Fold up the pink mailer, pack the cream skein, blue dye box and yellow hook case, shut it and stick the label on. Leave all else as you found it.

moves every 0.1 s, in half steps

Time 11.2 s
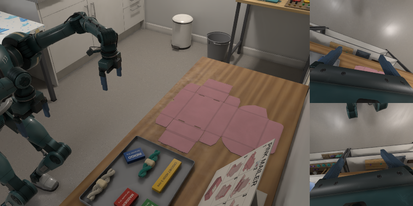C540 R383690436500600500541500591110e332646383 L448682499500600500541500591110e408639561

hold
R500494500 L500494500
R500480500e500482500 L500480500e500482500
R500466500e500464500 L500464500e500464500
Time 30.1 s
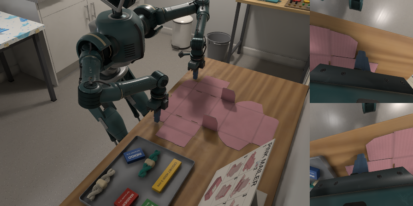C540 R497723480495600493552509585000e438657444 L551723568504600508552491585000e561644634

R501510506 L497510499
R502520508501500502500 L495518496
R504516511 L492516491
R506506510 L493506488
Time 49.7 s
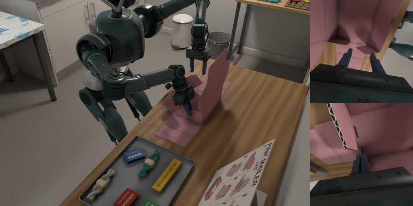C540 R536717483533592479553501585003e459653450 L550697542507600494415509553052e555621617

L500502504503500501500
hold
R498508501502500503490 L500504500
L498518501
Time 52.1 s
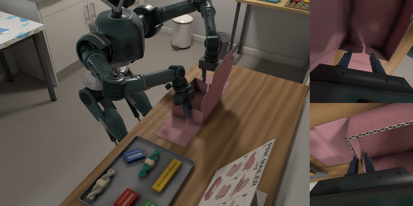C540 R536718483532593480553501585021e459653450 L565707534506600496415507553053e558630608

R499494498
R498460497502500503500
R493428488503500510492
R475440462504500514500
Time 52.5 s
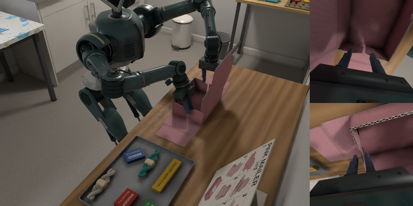C540 R535710482529594481553501585021e458650450 L565707534506600496415508553053e558630608

R456474435506500517487
R444502419509502518500
R442512416509502518495
R441518414507500519500
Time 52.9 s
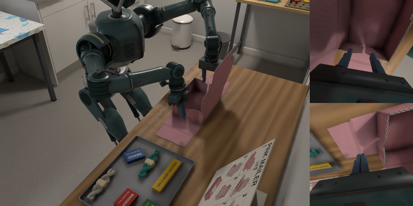C540 R524708467517597486553503585000e446649446 L565707534506600496415508553053e558630608

R442518416506500517500
R442522418507502519500
R445534424507502519500
R462562448507500519500e492512498
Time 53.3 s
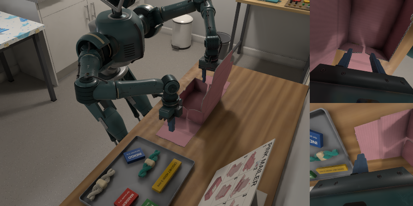C540 R511712450504599491553506585000e435652444 L565707534506600496415508553053e558630608

R481582476506500517500e514518501
R496572493503500512500
R501548497
R502522499
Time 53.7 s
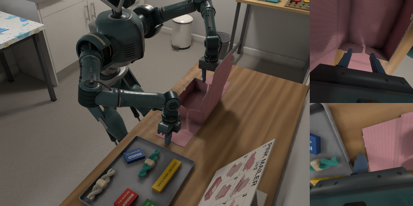C540 R508726447495600494552508585000e438656444 L565707534506600496415507553053e558630608

hold
hold
R505504504
R508502509
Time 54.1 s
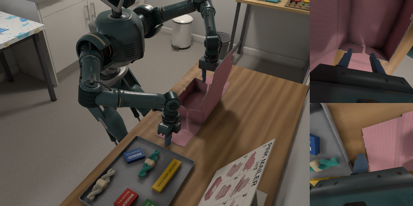C540 R508726447495600493552508585000e438656444 L565707534506600496415508553053e558630608

R511502514
R510502513
R505502509
R503500505
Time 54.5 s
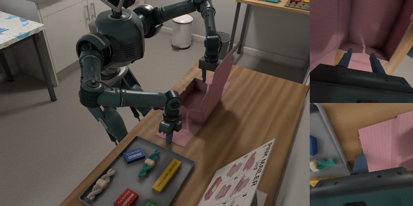C540 R510726449495600493552509585000e440656444 L565707534506600496415508553053e558630608

R503496505
R505488504502500499500
R506474506
R508464509
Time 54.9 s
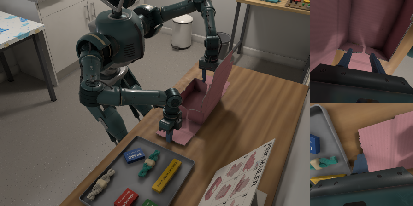C540 R510723449495600493552508585000e439655444 L565707534506600496416508553053e558630608

R511458514
R514456520
R517458525
R518466526
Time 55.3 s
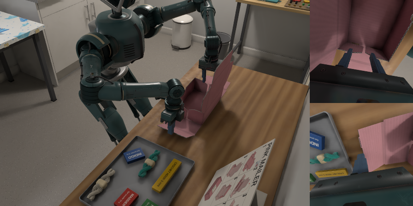C540 R512714452495600493552509585000e441652444 L565707534506600496416508553053e558630608

R514480520
hold
R500512496
R493524485
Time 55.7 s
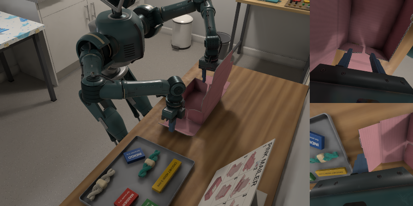C540 R512714452495600493552508585000e442651445 L565707534506600496415508553053e558630608

R491532482
R491534482
R492532484
R495528487
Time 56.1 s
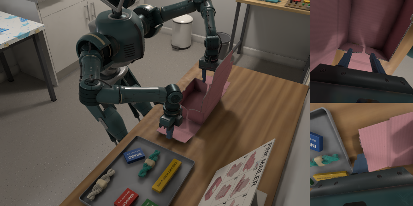C540 R510720449496600494552508585000e439654444 L565707534506600496415508553053e558630608

R497530490
R496536493
R497524495
R501510497
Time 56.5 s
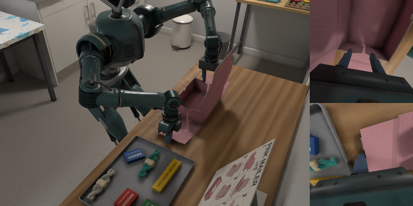C540 R509725448496600494552508585000e438657444 L565707534506600496415508553053e558630608

hold
hold
R502502503
R504498507
R508480509503500498500
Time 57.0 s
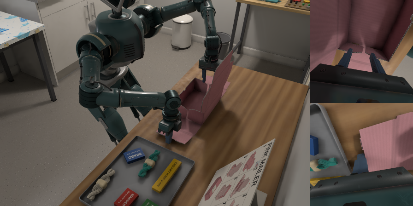C540 R509725449496600494552508585000e439657444 L565707534506600496415508553053e558630608

R510458513507500496500
R513442518514500492500e493480500
R516434523519500489514e488474500
R518432526521500488500e488478500
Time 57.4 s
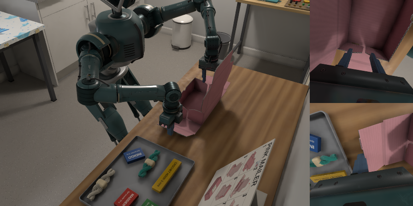C540 R512714452501600502553497585001e437653444 L565707534506600496415508553053e558630608

R521434527519500489529e496488500
R524442532511500491500e508486502
R528448539500502493525
R533454548491502496500
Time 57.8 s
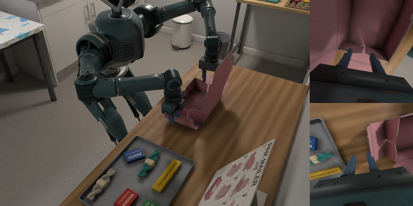C540 R516701459508599510552487584037e438649444 L565707534506600496415508553053e558630608

R538458552486500499523
R543464560482500501500
R545472564483502503518
R545486564488500503500
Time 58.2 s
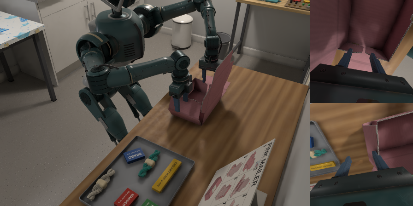C540 R525693471508600498553497585068e450643448 L565707534506600496415508553053e558630608

R545498559492500502506
R538516552493500497500e547490523
R530532543494500490500
R522544533492500486500
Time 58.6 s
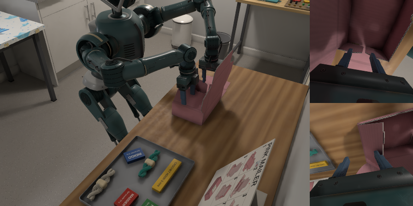C540 R532695483510599493553501585074e460641453 L565707534506600496415508553053e558630608

R519552528491500485500
R516558523490500483500
R513562518490500483494
R509560511489500481500
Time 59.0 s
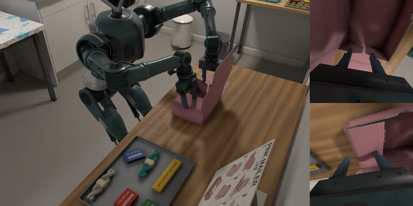C540 R536706488523596485553500585071e462645453 L565707534506600496415508553053e558630608

R504556502487500482483
R498554497487498482500 L504518500
R497550490490498483484
R498542492494500490500
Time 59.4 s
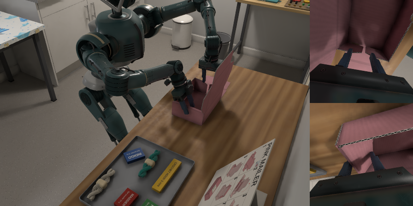C540 R535716488537590477552500585046e461650452 L565707534506600496415507553053e558630608

R501530495498500497484
R500518493
R499514491500500500490
R498510489500500500487
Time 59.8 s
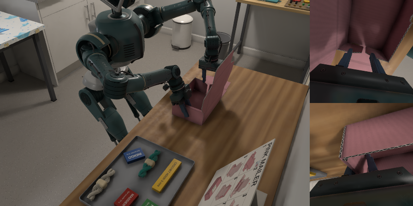C540 R535720487538589476552501585028e460652451 L565707534506600496415508553052e558630608

R495506487501500502490
R497504490501500502490
R497502490
R500502493
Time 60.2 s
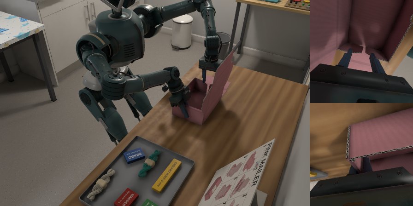C540 R533721485538589476552501585011e459653450 L565707534506600496415508553052e558630608

hold
hold
R501502497500500500489
hold
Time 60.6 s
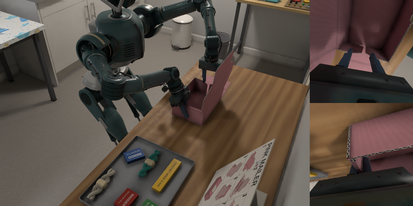C540 R533721485538589476552500585009e458653450 L565707534506600495415508553052e558630608

hold
hold
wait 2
R503502493492502491507
R505502492485502483500
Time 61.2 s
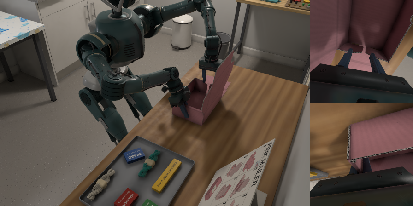C540 R534721485541587474552501585010e458653450 L565707534507600495415508553052e558630608

R503510493485502486500
R501520495489502497507
R500524496
R500528496491502505507
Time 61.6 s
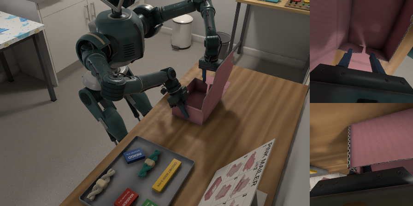C540 R534721484545584470552503585010e458654450 L565707534507600495415508553052e558630608

R499534494486502508500
R498540492483504510500
R498546492481504511507
R498548492483504510507
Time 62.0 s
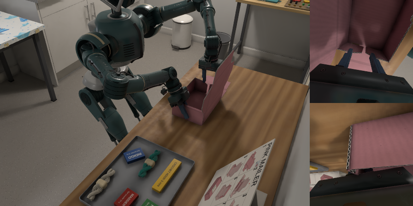C540 R534721484542584465550510586014e461653451 L565707534507600495415509553052e558630608

R499548494486506508507
R499548494490506506516
hold
R502540496491504501500
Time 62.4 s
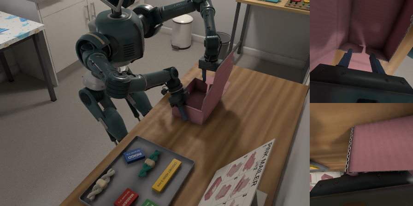C540 R533722484538585464551514585030e463653452 L565707534507600495415509553052e558630608

hold
R504534495
R505502497498504492500e500494500
R504466500504504491500
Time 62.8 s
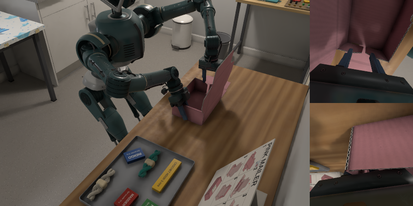C540 R533722484538585465551512585030e463652452 L565707534507600495415508553052e558630608

R503442501509504495500
R498436504515502505500
R494444506518502515500
R492450507521502520500
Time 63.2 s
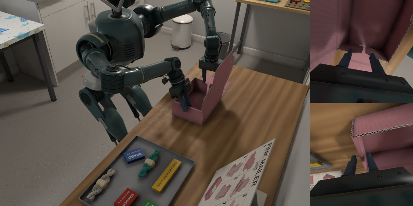C540 R532709485532591474553505585030e459646451 L565707534507600496415508553051e558630608

R492454510522502522500
R493456509521502520500
R496472505514500512500
R498492501506500506500
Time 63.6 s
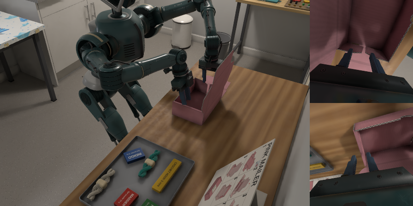C540 R530701486522597486553500585030e458643451 L565707534507600495415508553051e558630608

R502502499
hold
R505504501501500502478 L504512502499502498497
R519508516507500512500 L507482508502514499500
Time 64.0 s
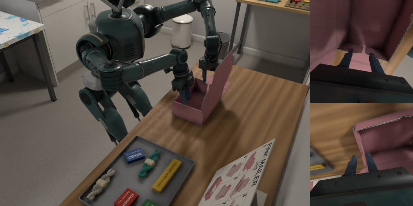C540 R531701486520597487553501585024e458643451 L565707534506600496416508554048e558630608

R534514533514498524472 L511454514502526499491e495480522
R539518542519498531500 L515458526502534499500
R533526539516500527500 L520486537504538500490
R525558529510500517500 L523508542505538501500
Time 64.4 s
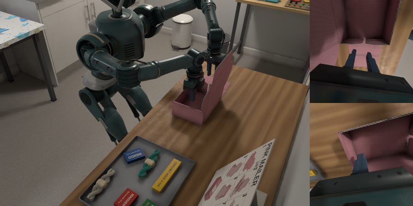C540 R539706494500600498553501585000e472646459 L569701540506600497433506574030e558628614

R517586520 L525512546504538502490
R510592513 L525514546503540501500
R507582508 L525514546504540500490
R503564505 L525514546505538501500
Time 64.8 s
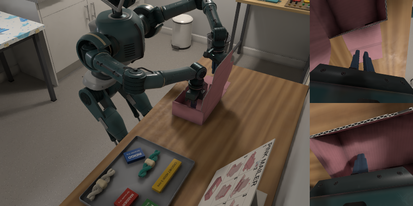C540 R541724497499600499552501585000e477655461 L574704550504600498457504590012e559632623

R501542502 L525512546505538501487e499508533
R500520500e500504500 L525512546504540500500e499502517
Re500502500 L525514546504540500500e499512533
L528516546504538502500e499518538
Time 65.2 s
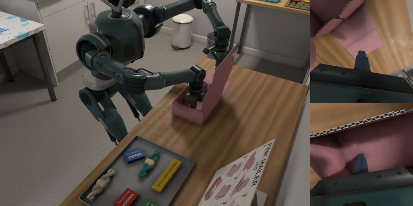C540 R541726497500600499553501585000e477656462 L579706560503600500484501599000e559634630

L528516546504538502500
L527514545505540501500
L527514545505540501500
L524518539504538500500
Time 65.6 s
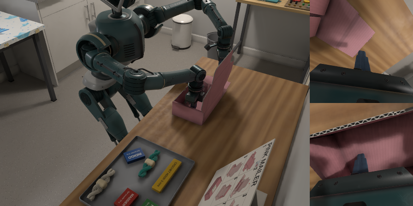C540 R541726497499600499553501585000e477656462 L584709569502600502513498599000e559638637

L521526532504538500500
L513536522505540501500
L510542513505540501500
L506548506505538501500
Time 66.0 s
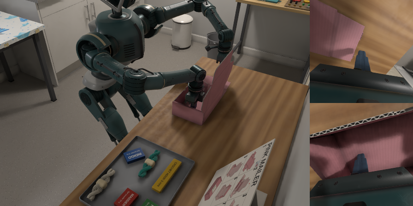C540 R541726497499600499553501585000e477656462 L587717574503600505541495591000e559642639

L504552502504536500500e505512490
L500548500503522501500
L501538497
L502522499
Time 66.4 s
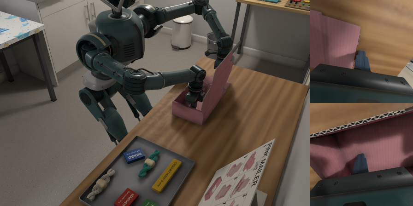C540 R541726497499600499553501585000e477656462 L587726574503600506553493585000e560645637

L502508499500500500500
hold
hold
L499502494
L496502489
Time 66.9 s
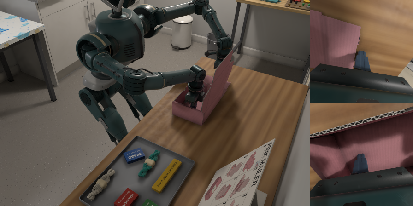C540 R541726497499600499552501585000e477656462 L586725573503600506553493584000e561645637

L492500484
L495500487
L498502492
L499500494
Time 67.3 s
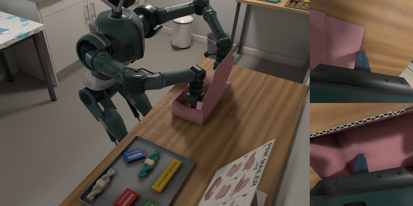C540 R541726497499600499552501585000e477656462 L586725572504600506553493585000e561645635

L499496494
L499488494
L498474492
L496464489
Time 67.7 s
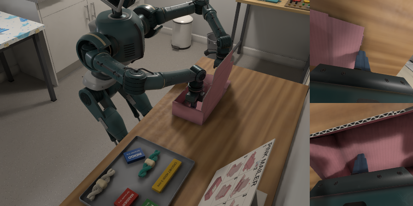C540 R541726497499600499552501585000e477656462 L586722572504600507553492585000e561644635

L492458484
L489456478
L486460473
L484466470e497478488
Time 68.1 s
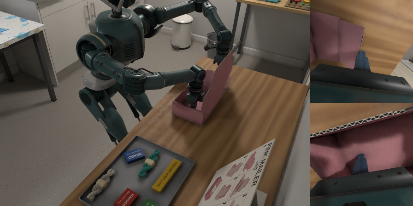C540 R541726497499600499553501585000e477656462 L584713568504600507553492585000e560641635

L488480477
L496494489
L504512502
L510526513
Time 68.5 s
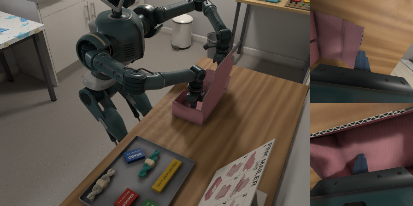C540 R541726497500600499553501585000e477656462 L583712568504600507553492585000e560639633

L513534518
L512536516
L510532513
L509528511
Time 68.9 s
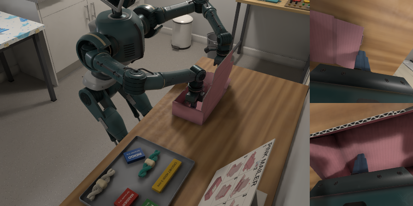C540 R541726497499600499553501585000e477656462 L585719571504600506553493584000e560642636

L508532509
L506536506
L504526502
hold
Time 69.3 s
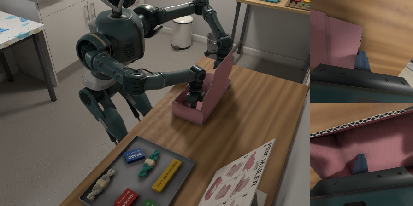C540 R541726497499600499553501585000e477656462 L586724572503600506553493584000e561645636

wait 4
L503502501
hold
hold
hold
L500504496
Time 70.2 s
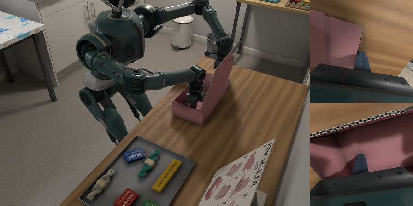C540 R541726497499600499553501585000e477656462 L586724573503600506553493585000e561645636

L497502490
L495482487497500502500
L493460485491500505500e495484508
L489442478486500508500e492478514
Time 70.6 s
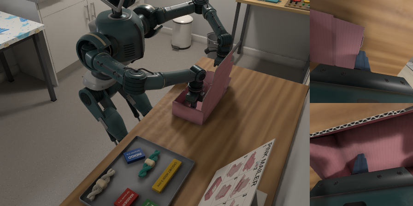C540 R541726497499600499553501585000e477656462 L585719570501600502553498585000e560644637

L486436473483500510514e491482517
L484434470479500512500e493490516
L484438470481500511527e492486514
L481440465486500504500
